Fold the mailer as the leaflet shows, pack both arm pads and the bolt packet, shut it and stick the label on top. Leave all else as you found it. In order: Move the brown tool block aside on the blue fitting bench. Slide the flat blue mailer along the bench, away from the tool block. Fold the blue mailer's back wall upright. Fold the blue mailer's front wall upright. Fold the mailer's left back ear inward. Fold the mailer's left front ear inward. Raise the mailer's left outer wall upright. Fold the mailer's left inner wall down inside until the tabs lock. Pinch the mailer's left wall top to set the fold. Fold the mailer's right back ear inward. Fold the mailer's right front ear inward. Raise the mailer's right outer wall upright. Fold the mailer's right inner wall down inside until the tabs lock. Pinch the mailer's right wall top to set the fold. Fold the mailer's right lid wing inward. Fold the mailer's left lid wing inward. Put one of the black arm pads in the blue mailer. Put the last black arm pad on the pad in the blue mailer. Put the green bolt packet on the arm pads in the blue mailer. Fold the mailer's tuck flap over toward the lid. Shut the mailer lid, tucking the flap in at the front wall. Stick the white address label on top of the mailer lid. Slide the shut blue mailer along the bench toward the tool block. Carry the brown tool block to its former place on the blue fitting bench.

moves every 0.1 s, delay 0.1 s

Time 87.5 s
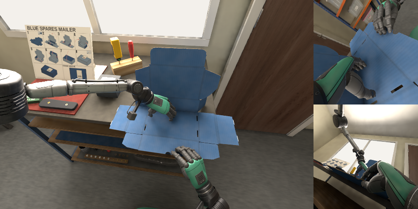C548 R520637307448526582486403522000t515541624i522553625m504554624r487553621l472552609e592600212 L505633348501597525402497518078t515500624i521407625m504407625r488406622l472405607e419551300 E508541

L494514501i500500501
hold
L498513501500499503500i501503502
L498513501i502504501
hold
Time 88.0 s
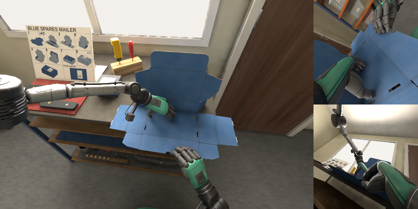C548 R520637307448526582486403521000t515541624i520554625m504553624r488552621l472552609e592600212 L504634349505597524402500518079t515500624i520405625m504407625r488406622l472405607e418554299 E508541

Li502504501
Re493502492
Re484505483 Li502505501
Re478507479
R500500501e476507479
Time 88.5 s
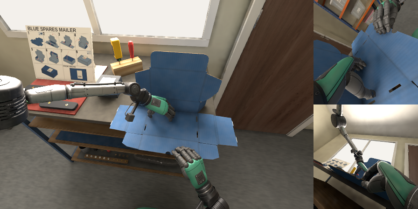C548 R520637307448526581486403521000t515541624i520554625m504553624r488552621l472552609e589601209 L504634349505597524402501518079t515500624i521405625m504407625r488406622l472405607e418554299 E508541

R500500502e474507480
Re472506482 Li502505501
R500499502500500500500e471505484
R501500502t504526488i500487494m500495497e471503487
R504501500499499500500t501510496i500495498m500498499r500499500e484501490 L497513498500499505500i501506501
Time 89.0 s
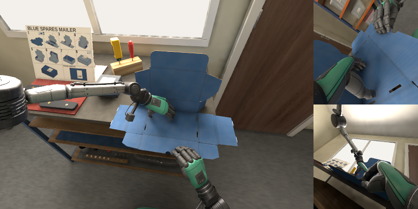C548 R520637307448526581486403521000t515541624i520554625m504553624r488552621l472552609e576604200 L504634349505597524402501518078t515500624i521406625m504407625r488406622l472405607e418554299 E508541

R507501498498498499500t500499500i499500500m500501500r500501500 L498513495500498505500
R512498497497499498500i499501500m500501500r500501500l500502500 Li502506502
R515494497496501498500t499499500i499502500m500502500r500502500l500503500 Li503506502
R515491499494503497500t499499499i500503500m500503500r500503500l500504500
R512487501493505495500t499496499i500506500m500505500r500507500l500506500 Li504506501
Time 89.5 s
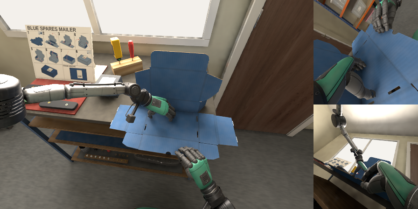C548 R524636305447530580483405525003t515537625i520555625m504555624r488553621l472553609e575603195 L504634348505597524401501516078t515500624i519407626m504407625r488406622l472405607e417553299 E508541

R507482504490506494500t500491498i500511500m500511500r500508499l500512500
R503477507488507494500t500486498i500515501m500515501r500512500l500516500
R501473511488509494500t499483498i500518501m500517501r500515500l499518500 Li505505500
R501473515488511493500t499482497i501518500m500518501r500518501l500518500
R501474520487513494500t498483497i501518500m500518500r500520500l500519499 L497513498
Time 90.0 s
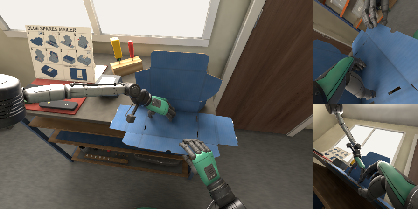C548 R527628307460549578478413544043t517514624i520572626m504571625r488567621l472572610e578598186 L505634348505597525401501515078t515500624i520407626m504407625r488406622l472405607e417553299 E508541

R502476524486513494500t497483497i500518500m500518500r500516501l501518497
R503480527485511495500t496486498i500513500m500513500r500517500l501513497 Li505506501
R503485530485510495500t497493499i500506499
R503491531485510495500t495501501l500502499 Li506506502
R503495531485509496500t494505502
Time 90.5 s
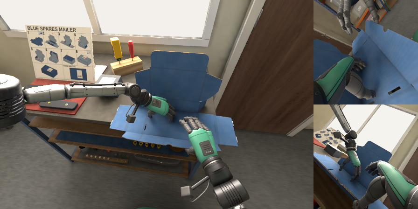C548 R528618319481570568482429568096t519484620i521596626m504595626r488595622l473595607e572602191 L505634348505597525401501515078t515500624i520406625m504407625r488406622l472405607e417553299 E508541

R502499529485508497500t493508502e491513540
R502502528486507497500t494512502e498510543
R501505525487505497500t496513502e507506543
R501506522488502498500t497511502e509504540
R501505516489500498500
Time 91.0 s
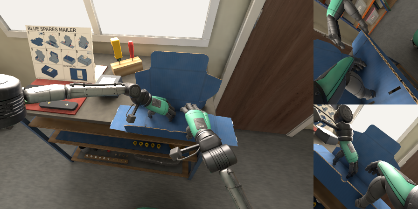C548 R530618331494587549490450586088t513492622i521596625m504596626r488597622l473595607e569608210 L505634349505597525401501515078t515500624i521407626m504407625r488406622l472405607e417553299 E508541

R501503510490499499500t500506501
R503503501489499499500
R505504494487499498500t501506501
R504508493484500497500t500506501 Li505506500
R503512495482500497500t500506501
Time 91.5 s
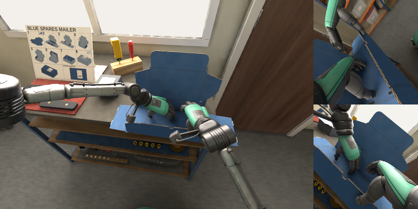C548 R531619332496595530489469594084t514497624i521596625m504596626r488597622l473595607e571608221 L505634348505597525401501515078t515500624i521407626m504407625r488406622l472405607e417553299 E508541

R500515499482499498500e503497526
R499517501482499498500e508494530
R499518503482499498500e505494530
R499518504483500498500e503493530
R498517503484500498500e505492527
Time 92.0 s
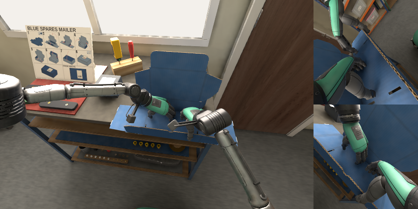C548 R532626329500600500488500599081t515500624i521596625m504596626r488597622l473595607e572606234 L505634349505597525401501515078t515500624i521407625m504407625r488406622l472405607e417553299 E508541

R499515501487500498500t500502501e503493521 Li505506502
R499513501492499499500
R500512501
R500512502499500500500t500502500
R501514502t500501500 L497513497
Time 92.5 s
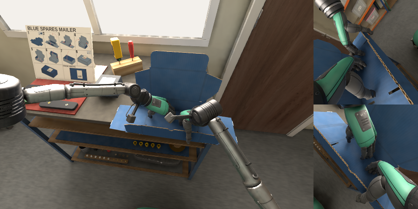C548 R531632328502598482488518598081t514500625i521596625m504596626r488597622l473595607e573604242 L505634349505597525401501515078t515500624i521407626m504407625r488406622l472405607e417553299 E508541

R501513502 L500506496e506493504
Rt501501500m500502500 L502497496e505488505
R501511500 L503487498
Rm500504501 L502479501i503503500
Rt500501501m500505501 L500482502i497496499
